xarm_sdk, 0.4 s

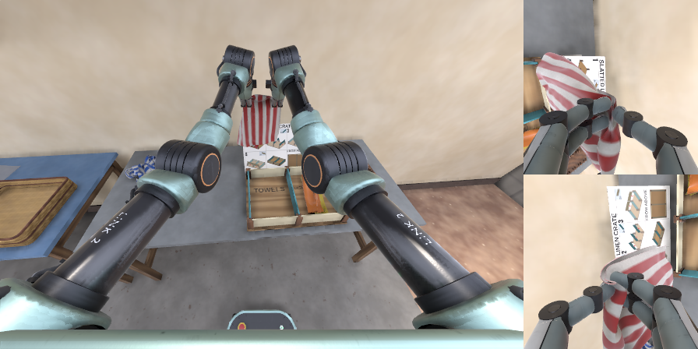R 828 -61 535, 70 0 -72, -72 1 -70, 0, tips 0 -4 142, 12 7 145, -12 8 144. L 829 58 535, 70 0 -72, 72 1 70, 1, tips 0 10 144, 12 -8 144, -12 -9 144. Base. Head 0 48. Camera 131 -1 852, 67 0 -74, 0 -100 0
right.set_servo_cartesian([828.2, -61.0, 534.6, -135.9, 0.3, -90.6])
right.set_gripper_position(0)
right.move_thumb(0.0, -3.9, 141.6)
right.move_index(11.5, 7.4, 144.9)
right.move_middle(-11.5, 7.6, 144.3)
left.set_servo_cartesian([829.4, 57.9, 535.1, 135.9, 0.2, 90.2])
left.set_gripper_position(8)
left.move_thumb(0.0, 10.1, 143.9)
left.move_index(11.5, -7.7, 144.5)
left.move_middle(-11.5, -8.8, 144.4)
base.move(0.0, 0.0, 0.0)
head.move(0.0, 48.0)

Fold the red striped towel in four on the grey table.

right.set_servo_cartesian([828.6, -61.2, 534.4, -136.0, 0.3, -90.7])
right.move_thumb(0.0, 15.8, 129.0)
right.move_index(11.5, -10.9, 135.6)
right.move_middle(-11.5, -10.1, 135.4)
left.set_servo_cartesian([829.9, 57.8, 534.9, 135.8, 0.2, 90.2])
left.set_gripper_position(0)
left.move_thumb(0.0, -14.4, 128.9)
left.move_index(11.5, 10.5, 134.9)
left.move_middle(-11.5, 8.8, 136.2)
base.move(10.8, 108.4, -3.9)
